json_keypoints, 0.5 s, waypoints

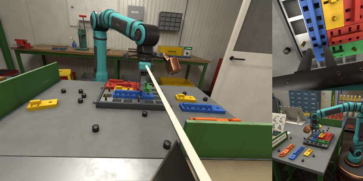R 629 101 82, 0 0 -100, -93 37 0, 29. Camera 1130 -167 303, -83 40 -39, 40 91 7
{"arm": {"points": [628.5, 101.2, 202.5, 651.7, 91.8, 82.5, 605.8, 110.1, 82.4]}}

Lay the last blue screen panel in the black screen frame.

{"arm": {"points": [754.2, 294.3, 205.4, 777.2, 285.2, 85.4, 731.8, 304.6, 85.4]}}
